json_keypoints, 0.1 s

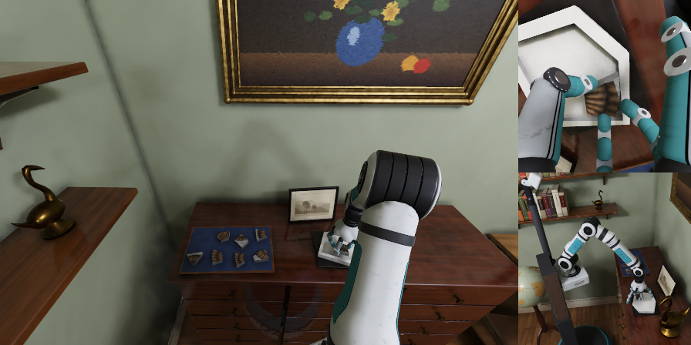R 443 -334 68, 0 0 -100, 16 99 0, 40, tips 0 -27 146, 90 -29 144, 16 23 146, -17 23 146, -89 -29 145. Base. Camera 26 157 813, 78 -26 -56, -31 -95 0
{"arm": {"points": [443.1, -334.2, 187.9, 437.7, -363.7, 67.9, 447.5, -304.7, 67.9], "thumb": [0.0, -27.2, 146.2], "index": [90.0, -29.5, 144.5], "middle": [15.9, 22.6, 146.2], "ring": [-17.3, 23.2, 146.4], "little": [-89.3, -29.0, 144.6]}, "base": [0.0, 0.0, 0.000]}

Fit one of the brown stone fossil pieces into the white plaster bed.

{"arm": {"points": [443.1, -333.4, 188.2, 438.8, -355.9, 68.2, 446.3, -311.3, 68.1], "thumb": [0.0, -17.4, 142.1], "index": [89.0, -28.5, 145.5], "middle": [10.2, 16.3, 143.1], "ring": [-11.2, 15.4, 142.6], "little": [-89.9, -29.2, 144.4]}, "base": [0.1, 0.0, 0.000]}
